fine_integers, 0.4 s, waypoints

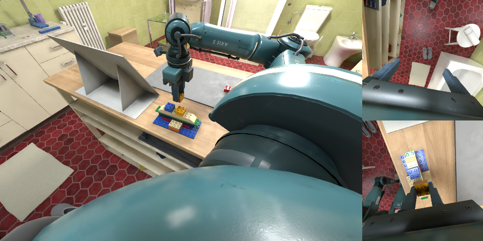R 355 -348 140, 1 0 -100, 24 -97 0, 31. L 610 239 317, 0 0 -100, -25 97 0, 110. Base. Head -48 49. Camera 81 -58 463, 44 -48 -76, -74 -67 0
35463,-34766,14040,31176,3787,108,3056,61047,23858,31731,-4030,31122,8,11000,0,0,0,-8381,8615

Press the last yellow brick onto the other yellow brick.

34303,-33334,12727,31158,4476,30,44,61068,23851,31729,-4031,31119,9,11000,7,0,0,-8373,8614
